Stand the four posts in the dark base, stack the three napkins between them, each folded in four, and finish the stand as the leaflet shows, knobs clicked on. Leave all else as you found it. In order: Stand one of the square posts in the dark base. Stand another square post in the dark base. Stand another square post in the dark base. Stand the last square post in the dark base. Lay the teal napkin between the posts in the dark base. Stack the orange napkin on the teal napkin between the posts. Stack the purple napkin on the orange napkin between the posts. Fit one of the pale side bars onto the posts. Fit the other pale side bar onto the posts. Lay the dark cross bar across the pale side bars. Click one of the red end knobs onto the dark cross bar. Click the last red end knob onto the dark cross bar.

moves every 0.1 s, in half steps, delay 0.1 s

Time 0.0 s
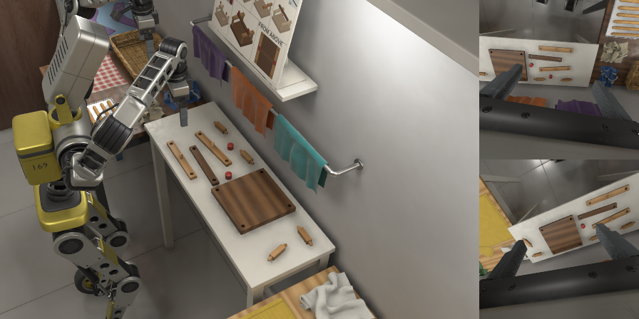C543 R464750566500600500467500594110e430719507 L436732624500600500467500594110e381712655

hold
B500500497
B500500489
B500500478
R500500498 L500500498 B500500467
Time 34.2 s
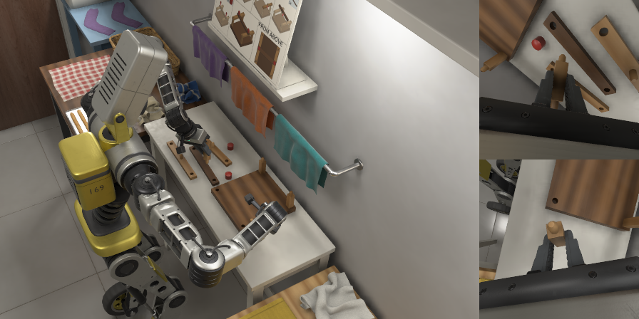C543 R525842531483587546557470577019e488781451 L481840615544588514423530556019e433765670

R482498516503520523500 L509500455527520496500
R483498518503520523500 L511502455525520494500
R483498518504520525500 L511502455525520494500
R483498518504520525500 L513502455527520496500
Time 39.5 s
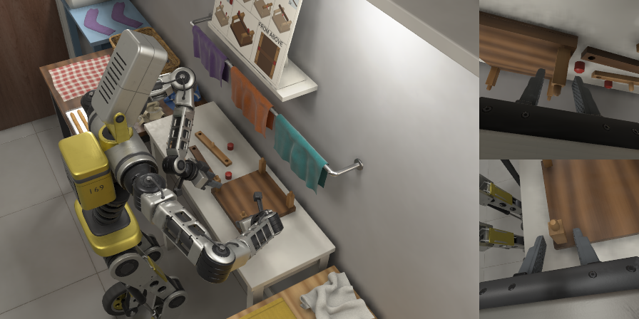C543 R515848543466571562588500548044e493782455 L491844586562571534452500588044e463766628

R516458472 L501454496490496503500
R516462474502502500500 L503474496479492503500
R518466476508506501500 L501488496471488504500
R517470478512510502500 L501492494469486504500
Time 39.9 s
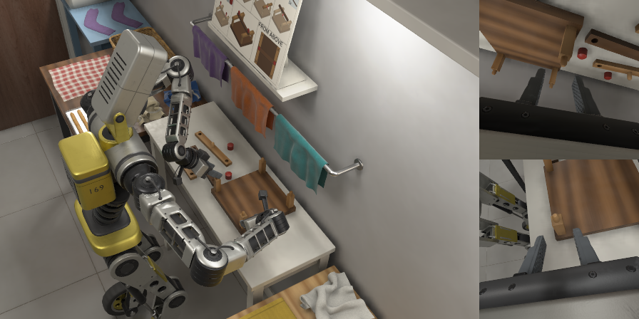C543 R519839537467570563588500547044e489781452 L491833586560575530449507586044e460760634

R519472481514514502500 L501492490469486504500
R519472482514514500500 L501492490469488506500
R520474485516514500500 L501494490469488506500
R522476485516514502500 L503494490469486504500
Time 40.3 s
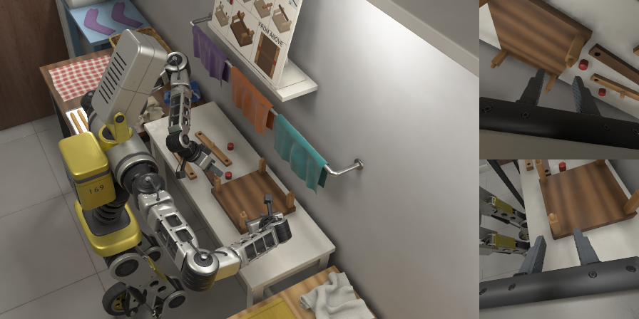C543 R523833532472563572592496539044e483781448 L491831584554582517440524577044e457763643

R522478485516514502500 L503494490469486504500
R522476487516514502500 L504494488469488506500
R524478487516516502500 L504492488469488506500
R526478488514514502500 L506492487469488506500
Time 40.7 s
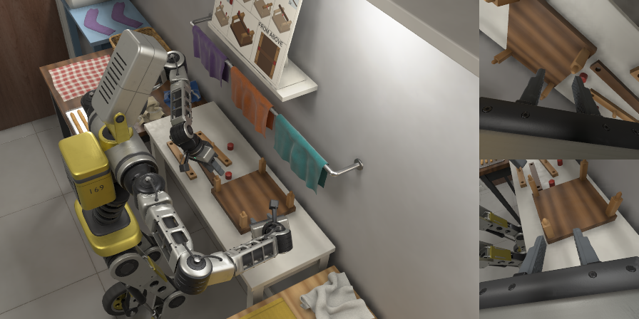C543 R527828529480554582596493528044e480781446 L492830582550586502432538563044e453767650

R526478488514514502500 L506494487469488504500
R526478488516514502500 L506496487469486504500
R526478488516514502500 L506496485469486506500
R528476486516514502500 L508494485469488506500
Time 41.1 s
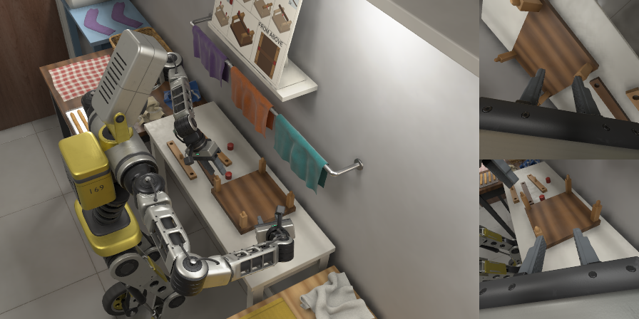C543 R533823526489544589598492517044e477781445 L493828579548587487425548546044e450772656

R530474486516514500500 L508494485469488504500
R530474486516516500500 L506496485469488504500
R530472486514516502500 L509494483467488505500
R531472484514514502500 L510494483467486505500
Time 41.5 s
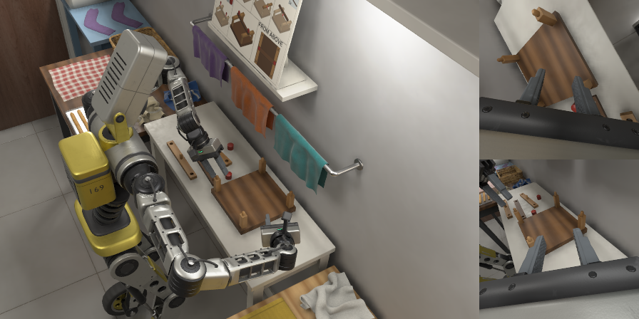C543 R539817523498533594600492505044e476781445 L494827575546584471420553526044e447779660

R533470484516514502500 L510494483469486504500
R535470485516514502500 L510496483469488504500
R536470487516514500500 L511496481469488506500
R540470488516514500500 L511496481469488506500
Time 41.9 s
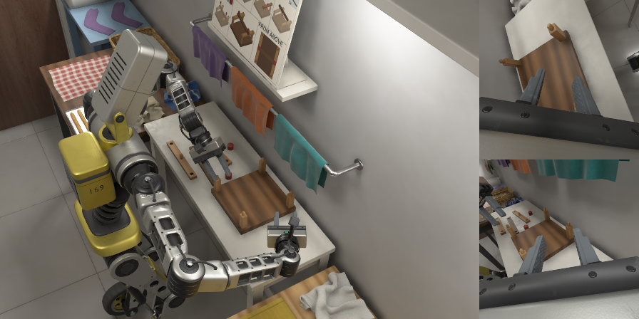C543 R547811520508522597600494493044e476781444 L497826572547577456416554505044e444786663

R540470486516514502500 L513494482469486504500
R540470486514514502500 L513494482469486504500
R542468486514516502500 L513496482469488504500
R542470488514514502500 L513496482471488504500
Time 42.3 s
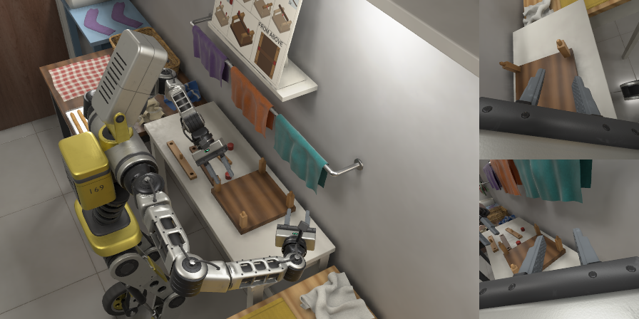C543 R555804517518511598598496482044e477781445 L499825568549567444414549484044e442794663

R536474489514512502500 L512496484473490504500
R527480492510510499500 L508496487479492503500
R519486493506506499500 L505498491486494502500
R510492497504504501500
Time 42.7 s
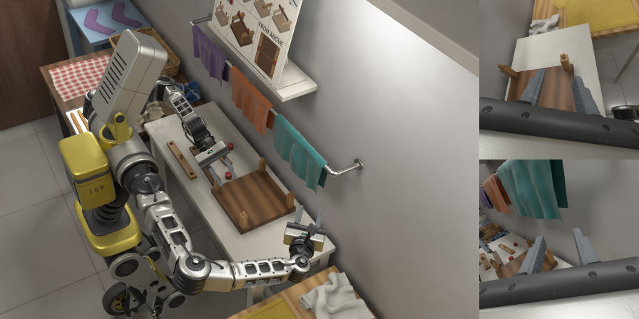C543 R563798514527502596596499473044e479781446 L502824564552557436415542469044e440802663

L502500498
R500500500500500500500
hold
hold
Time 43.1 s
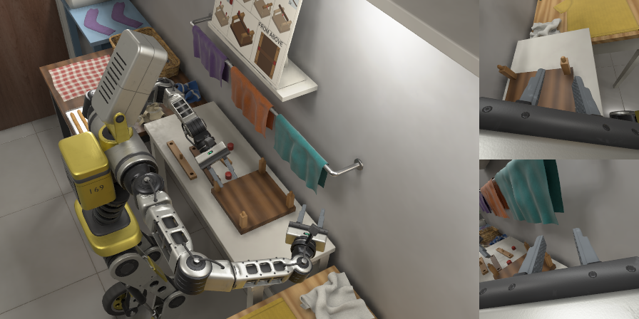C543 R564797514529500596596500471044e480781446 L502824563552555435415540466044e439803662

hold
L498498498498500502500e499494504
L493496491489498508500e500494502
L484492482479498517500e500496502
L478484471468498526500e499496504
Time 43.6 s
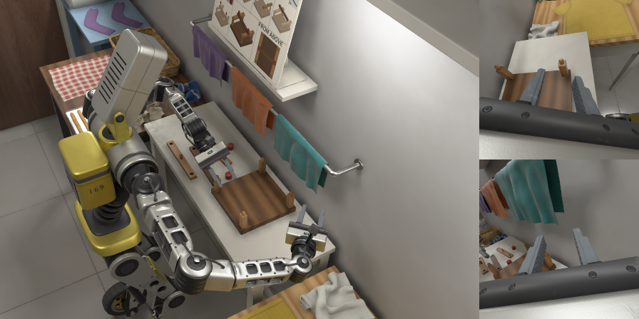C543 R564797514529500596596500471044e480781446 L501823562550554432414535464044e439802663

L473474464459496532500e502492502
L470464459449492543500e502490502
L470454459442492554500e502490502
L473444462434490563500e501488504
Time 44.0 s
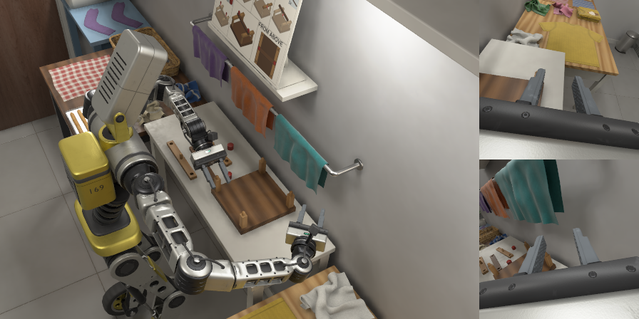C543 R564797514529500596596500471044e480781446 L495817554540541418411495455044e440801663

L480434469429486571500e501486504
L491426477426484578500e501486504
L506424489421482586500e501486504
L522424503418480589500e501486504
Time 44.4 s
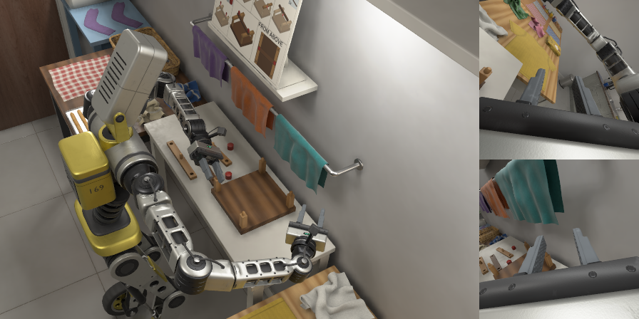C543 R564797514529500596596500471044e480781446 L492802548534513407438428468044e440798664

L538430520418478591500
L552440534418476593500e502486502
L564456546418474591500e502486502
L570476559419472587500e502484502
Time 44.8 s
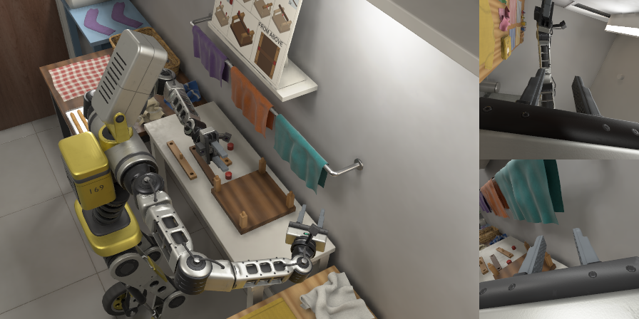C543 R564798514529501596596500471044e480781446 L501788553551486415504402519044e441794664

L571494567422470580500e502486502
L566508572429468573500e502486500
L560522573434466565500e502484502
L550530572441466558500e502486500
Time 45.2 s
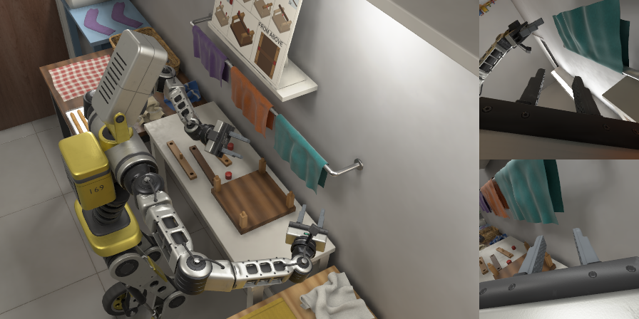C543 R564797514529500596596500471044e480781446 L516787568578483440542444571044e441791665

L539536564448470549500e502490498
L528534557458472538500e502488500
L519530547467476530500e502492498
L513524536476482523500e500496500
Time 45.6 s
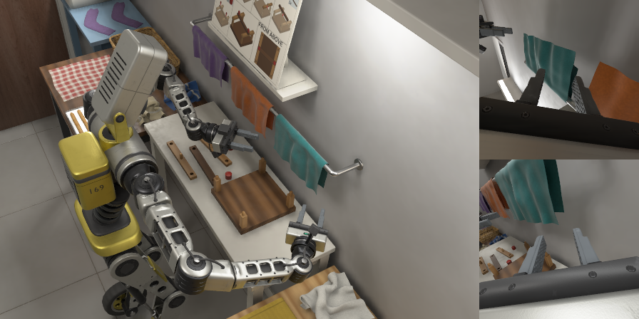C543 R564798514529500596596500471044e480781446 L524795581593495464535488593044e441789665

L507516523486488514500e500496500
L503508510493494505500e503500496
Le503502496
hold
